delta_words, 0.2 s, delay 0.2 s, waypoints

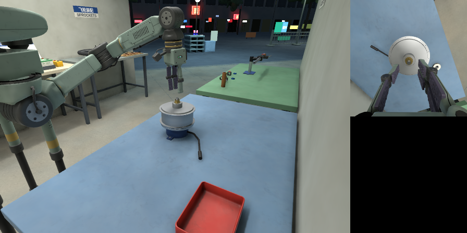R 5 221 743, 7 100 2, -49 2 87, 46. Base. Camera 1234, 0 43 90, 100 0 0

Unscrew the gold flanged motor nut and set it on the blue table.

R right 2 down 9 away 1 tipnear 1 cw 2 tipleft 4
